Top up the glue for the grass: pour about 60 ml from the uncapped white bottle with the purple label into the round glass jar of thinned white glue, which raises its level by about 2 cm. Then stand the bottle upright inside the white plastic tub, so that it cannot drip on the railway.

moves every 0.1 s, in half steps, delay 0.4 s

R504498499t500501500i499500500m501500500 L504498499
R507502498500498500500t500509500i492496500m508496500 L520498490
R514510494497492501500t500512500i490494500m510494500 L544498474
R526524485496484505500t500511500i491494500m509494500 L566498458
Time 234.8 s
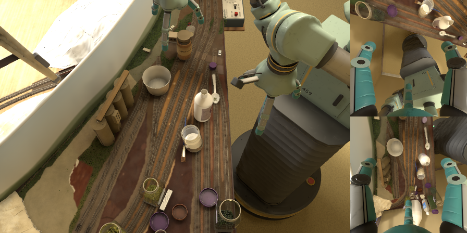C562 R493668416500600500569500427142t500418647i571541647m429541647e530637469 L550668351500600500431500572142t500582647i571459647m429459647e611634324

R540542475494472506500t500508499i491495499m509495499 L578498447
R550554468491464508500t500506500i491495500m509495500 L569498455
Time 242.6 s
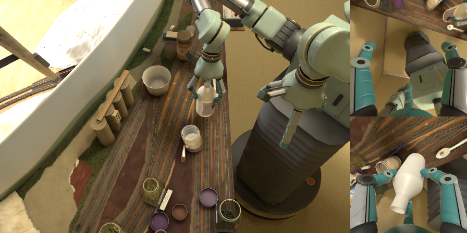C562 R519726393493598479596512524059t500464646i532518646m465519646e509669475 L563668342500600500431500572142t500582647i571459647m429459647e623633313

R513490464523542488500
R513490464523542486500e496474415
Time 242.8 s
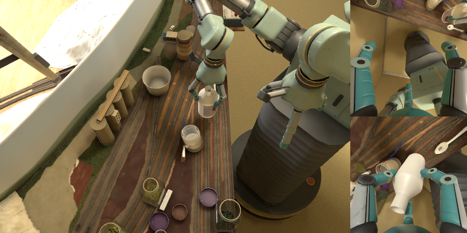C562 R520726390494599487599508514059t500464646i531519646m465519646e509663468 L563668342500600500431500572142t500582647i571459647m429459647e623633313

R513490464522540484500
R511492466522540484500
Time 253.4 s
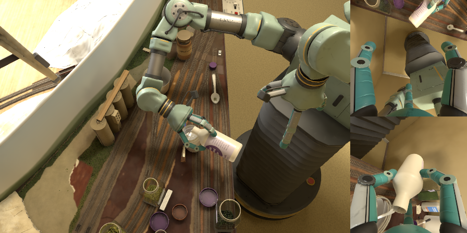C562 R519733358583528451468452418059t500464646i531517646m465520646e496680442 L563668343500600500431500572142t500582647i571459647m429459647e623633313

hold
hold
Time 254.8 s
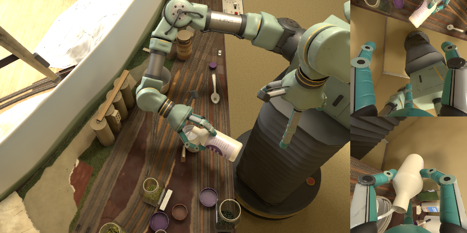C562 R519734358582532452470453417059t500464646i531517646m465520646e497679442 L563668343500600500431500572142t500582647i571459647m429459647e623633313

R498460514525500541500e537418495
R488444532525498541500e541422517
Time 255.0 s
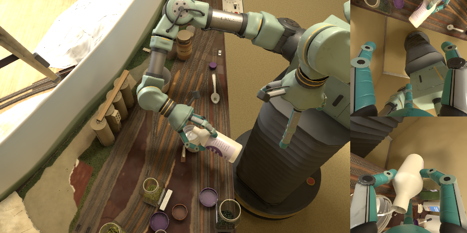C562 R520734358578542454474455415059t500464646i531517646m465520646e498674441 L563668343500600500431500572142t500582647i571459647m429459647e623633313

R480424550525498541500e540434540
R471412566525496541500e539442554
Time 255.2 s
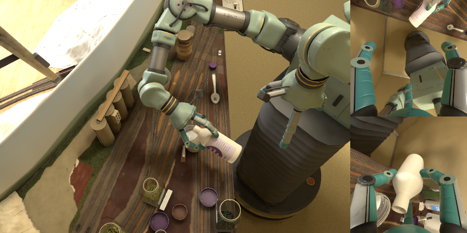C562 R520732358574551456478457412059t500464646i531517646m465520646e501667440 L563668343500600500431500572142t500582647i571459647m429459647e623633313

R467412578524496543500e544444554
R460420586524496543500e547444551
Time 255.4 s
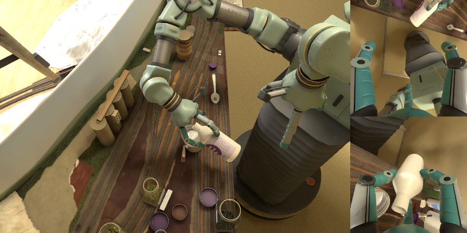C562 R519729360568562460483461410059t500464646i531517646m465520646e504660441 L563668342500600500431500572142t500582647i571459647m429459647e623633313

R457428595524496543500e542454551
R451440602525496541500e542462553
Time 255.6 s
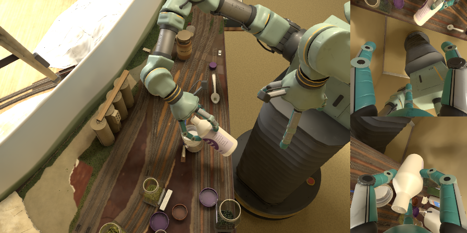C562 R516721366559574467489467406059t500464646i531517646m465520646e508655445 L563668343500600500431500572142t500582647i571459647m429459647e623633313

R446454609525496541500e542466551
R441468613525496541500e543468549
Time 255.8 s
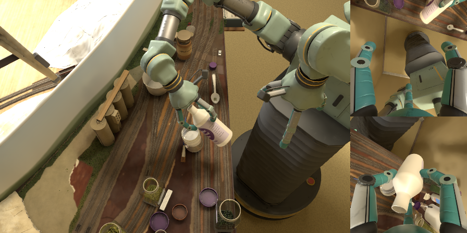C562 R513717371552580471492470405059t500464646i531517646m465520646e511650450 L563668343500600500431500572142t500582647i571459647m429459647e623633313

R439480619525496541500e541472549
R436492620525496541500
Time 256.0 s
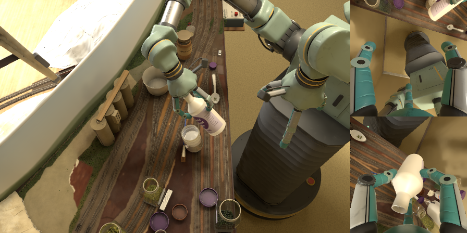C562 R508711381540589478497477403059t500464646i531517646m465520646e515647455 L563668343500600500431500572142t500582647i571459647m429459647e623633313

R433502619525496541500
R429512616524496543500
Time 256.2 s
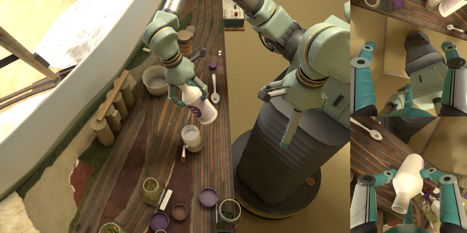C562 R503709390530594484500483401059t500464646i531517646m465520646e518644459 L563668343500600500431500572142t500582647i571459647m429459647e623633313

R428518614522496543500
R427522609522496543500
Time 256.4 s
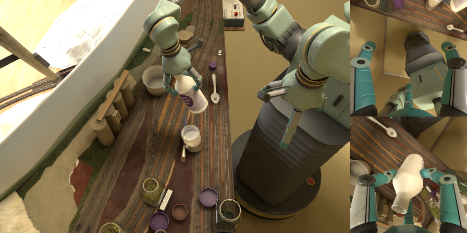C562 R497709400519598490502490401059t500464646i531517646m465520646e522642464 L563668343500600500431500572142t500582647i571459647m429459647e623633313

R431522604523496541500
R438520589520496536500e514506530
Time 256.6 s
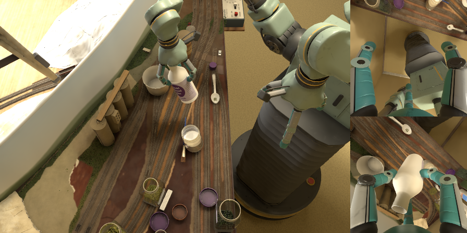C562 R493710407511599495504495400059t500464646i531517646m465520646e525641468 L563668343500600500431500572142t500582647i571459647m429459647e623633313

R447516573517496531500
R462512553514498523500
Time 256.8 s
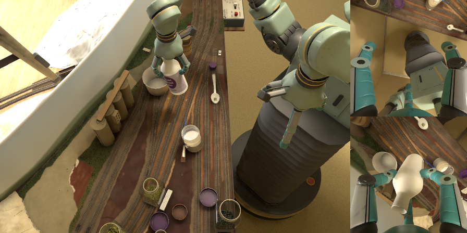C562 R486712415499600501505501400059t500464646i531517646m465520646e527641472 L563668343500600500431500572142t500582647i571459647m429459647e623633313

R476508536509498518500
R488502519
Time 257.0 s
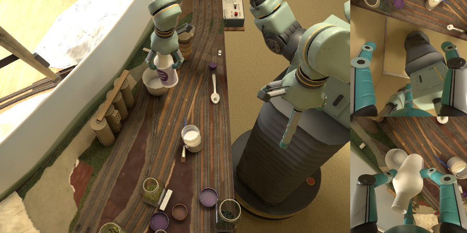C562 R481714423489599506505507400059t500464646i531517646m465520646e529641475 L563668343500600500431500572142t500582647i571459647m429459647e623633313

hold
R501496503501500503500
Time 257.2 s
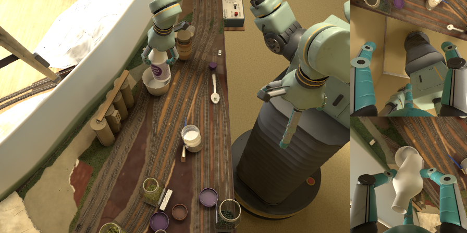C562 R476715428482598510505511401059t500464646i531517646m465520646e530642477 L563668343500600500431500572142t500582647i571459647m429459647e623633313

hold
hold
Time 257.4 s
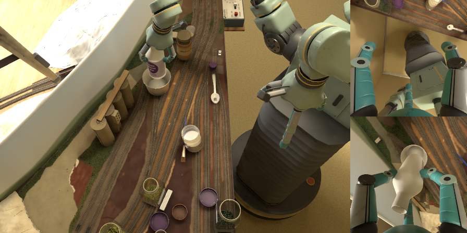C562 R475716431478597512506513401059t500464646i531517646m465520646e530642478 L563668343500600500431500572142t500582647i571459647m429459647e623633313

hold
R504506501
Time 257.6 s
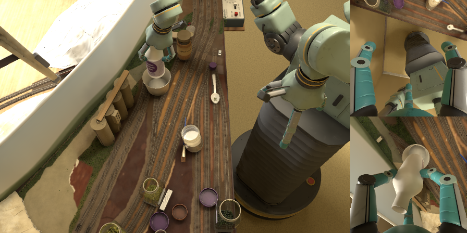C562 R474716431478597512506514401059t500464646i531517646m465520646e530642478 L563668343500600500431500572142t500582647i571459647m429459647e623633313

R504518501
R501540503
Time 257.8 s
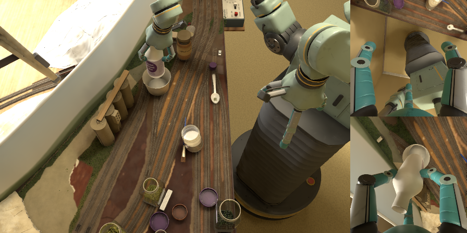C562 R474716431478597512505514401059t500464646i531517646m465520646e530642478 L563668343500600500431500572142t500582647i571459647m429459647e623633313

R501560503
R501576503
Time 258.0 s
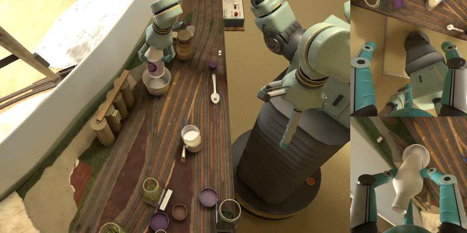C562 R474716431477597512505514401059t500464646i531517646m465520646e530642478 L563668343500600500431500572142t500582647i571459647m429459647e623633313

R501584503
R502580501
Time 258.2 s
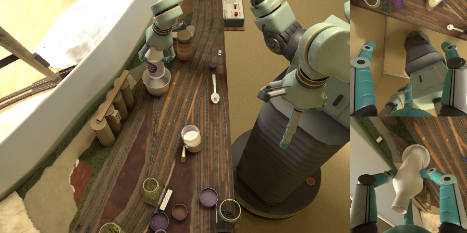C562 R474719431477597512505514401059t500464646i531517646m465520646e529643478 L563668343500600500431500572142t500582647i571459647m429459647e623633313

R504568501
R504554499
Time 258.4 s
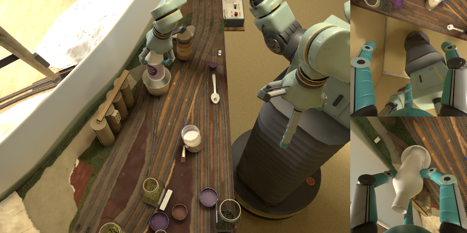C562 R474725431478597512505514401059t500464646i531517646m465520646e527646478 L563668343500600500431500572142t500582647i571459647m429459647e623633313

R506540500
R504526499
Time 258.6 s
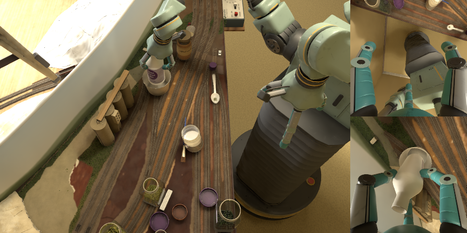C562 R474733431478597513505514401059t500464646i531517646m465520646e524649478 L563668343500600500431500572142t500582647i571459647m429459647e623633313

R504516501i469484485m534479484
R504508501
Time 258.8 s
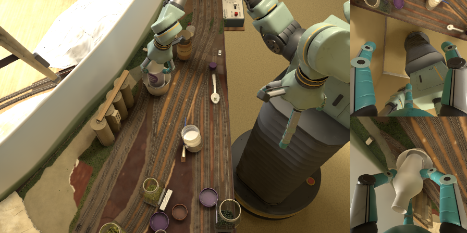C562 R474738431478597512505514401059t500464646i531517646m465520646e522651478 L563668343500600500431500572142t500582647i571459647m429459647e623633313

hold
hold
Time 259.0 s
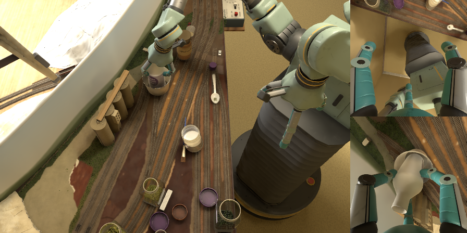C562 R474740431478597512505514401059t500464646i531517646m465520646e521652478 L563668343500600500431500572142t500582647i571459647m429459647e623633313

hold
hold
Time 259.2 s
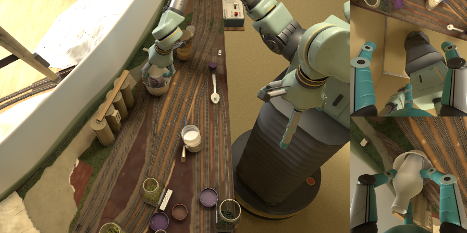C562 R474741431477597512505514401059t500464646i531518646m465520646e521653478 L563668343500600500431500572142t500582647i571459647m429459647e623633313

hold
hold
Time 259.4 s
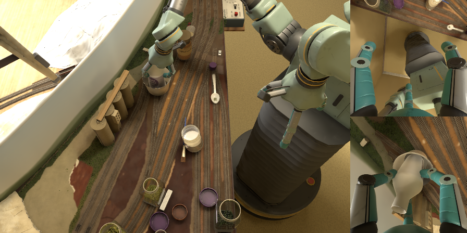C562 R474741431477597512505514401059t500464646i531518646m465519646e521653478 L563668343500600500431500572142t500582647i571459647m429459647e623633313

Rt500514497i484491495m519489495
R502496501t500501500i499500500m501500500
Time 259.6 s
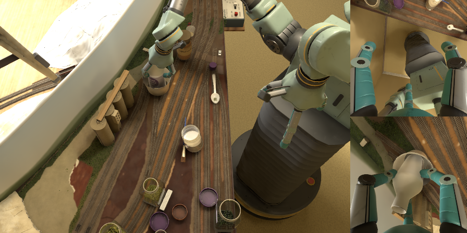C562 R474741431477597512505514401059t500464646i531518646m465519646e521653478 L563668343500600500431500572142t500582647i571459647m429459647e623633313

Rt500499500i501501500m499501500
Rt500498500i502501500m498501500
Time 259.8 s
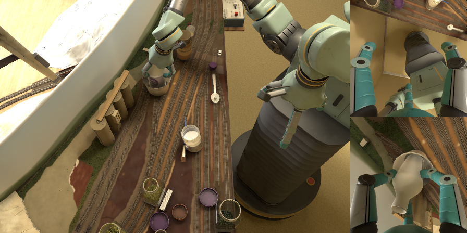C562 R474741431478597512505514401059t500464646i531518646m465519646e521653478 L563668343500600500431500572142t500582647i571459647m429459647e623633313

Rt500497500i503502500m498501500
Rt500492500i508505500m494504500
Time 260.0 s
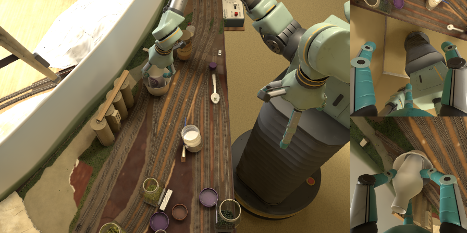C562 R474741431478597512505514401060t500463646i531518646m464520647e521653478 L563668343500600500431500572142t500582647i571459647m429459647e623633313

R504488499t500483500i517510500m487508500
R504478499i514508500m490507500
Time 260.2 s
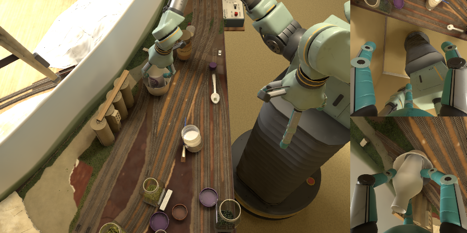C562 R474741431478597512505514401064t500461646i533519646m462521647e521653478 L563668343500600500431500572142t500582647i571459647m429459647e623633313

R504458499i509505500m494504500
R504436499
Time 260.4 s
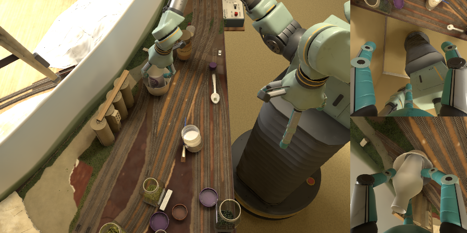C562 R474741431478597512505514401068t500459646i535520646m461522647e521653478 L563668343500600500431500572142t500582647i571459647m429459647e623633313

R508412501
R515392499
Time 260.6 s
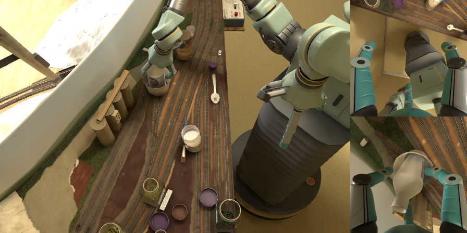C562 R474740431478597512505514401094t500446646i547527646m452528647e521652478 L563668343500600500431500572142t500582647i571459647m429459647e623633313

R527382500
R542378501
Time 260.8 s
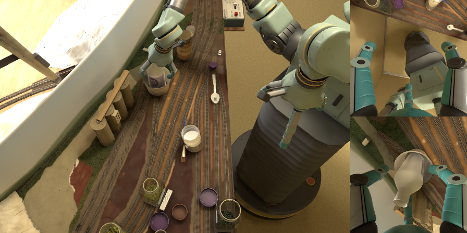C562 R474735431477597512505514401096t500444646i548528646m451528647e522651478 L563668343500600500431500572142t500582647i571459647m429459647e623633313

R565388502e562452509
R583400503e557470525
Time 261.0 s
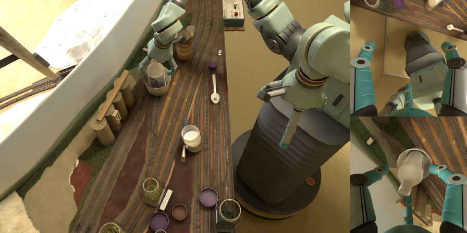C562 R475727431477597512505514401096t500444646i548528646m451528647e526647479 L563668343500600500431500572142t500582647i571459647m429459647e623633313

R593420504e553482532
R592440506e542494534
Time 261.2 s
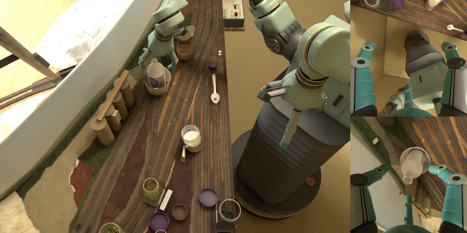C562 R477720431477597512505514401096t500444646i548528646m451528647e531643479 L563668343500600500431500572142t500582647i571459647m429459647e623633313

R576458505e526502529
R557474506e512508521
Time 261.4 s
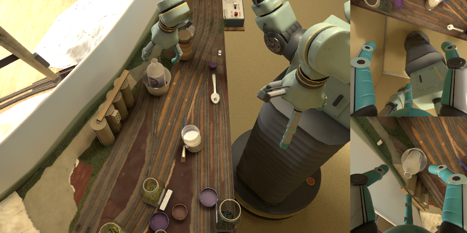C562 R484710431477597512505514401096t500444646i548528646m451528647e536639481 L563668342500600500431500572142t500582647i571459647m429459647e623633313

R535484503e503506511
R518492502502502501500e499504504
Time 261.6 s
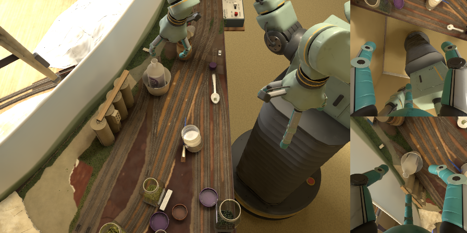C562 R491705432477597512505514401096t500444646i548528646m451528647e540639484 L563668343500600500431500572142t500582647i571459647m429459647e622633313

hold
hold
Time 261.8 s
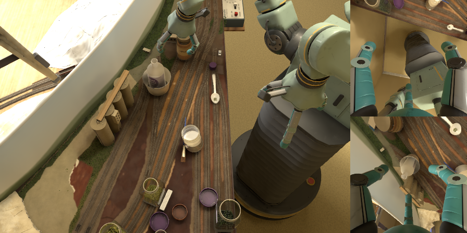C562 R494703432477597512505514401096t500444646i548528646m451528647e542639486 L563668343500600500431500572142t500582647i571459647m429459647e622633313

R504498499500500500500
hold
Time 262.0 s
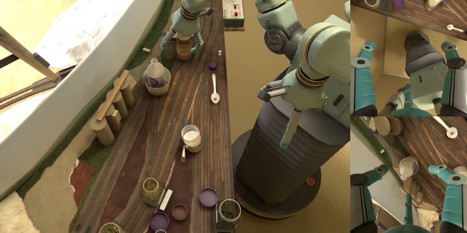C562 R496703432477597512505514401096t500444646i548528646m451528647e542639487 L563668343500600500431500572142t500582647i571459647m429459647e622633313

hold
hold
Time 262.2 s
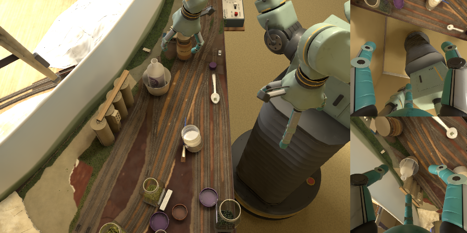C562 R496703432477596513505514401096t500444646i548528646m451528647e542640487 L563668343500600500431500572142t500582647i571459647m429459647e622633313

hold
hold
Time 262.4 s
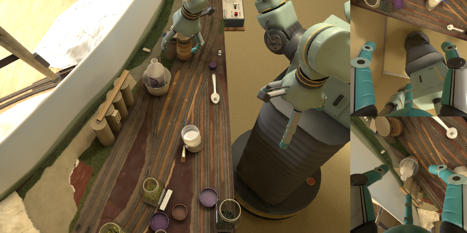C562 R496703432477596513505514401096t500444646i548528646m451528647e542640487 L563668343500600500431500572142t500582647i571459647m429459647e622633313

hold
R504496501
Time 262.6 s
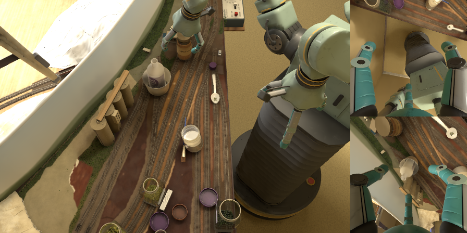C562 R496703432477596513505514401096t500444646i548528646m451528647e542640487 L563668343500600500431500572142t500582647i571459647m429459647e622633313

hold
hold
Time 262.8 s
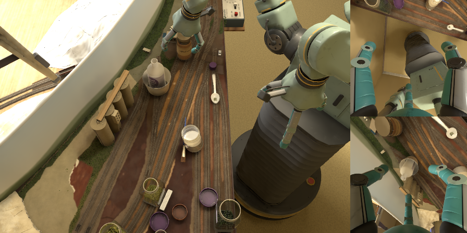C562 R496703432477597513505514401096t500444646i548528646m451528647e542640487 L563668343500600500431500572142t500582647i571459647m429459647e622633313

hold
hold
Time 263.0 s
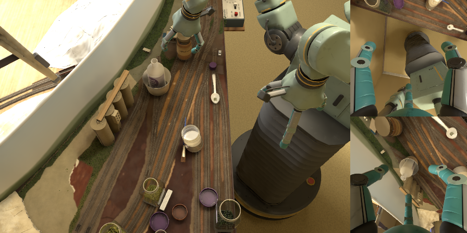C562 R496703432477597513505514401096t500444646i548528646m451528647e542640487 L563668343500600500431500572142t500582647i571459647m429459647e622633313

hold
hold
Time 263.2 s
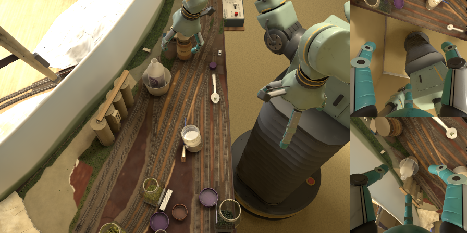C562 R496703432477597513505514401096t500444646i548528646m451528647e542640487 L563668343500600500431500572142t500582647i571459647m429459647e622633313

hold
hold
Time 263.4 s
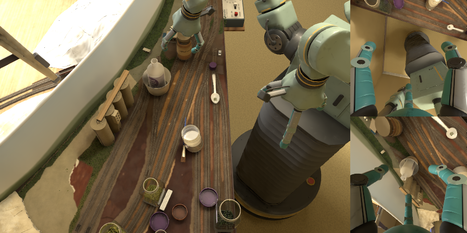C562 R496703432477597513505514401096t500444646i548528646m451528647e542640487 L563668343500600500431500572142t500582647i571459647m429459647e622633313

hold
hold
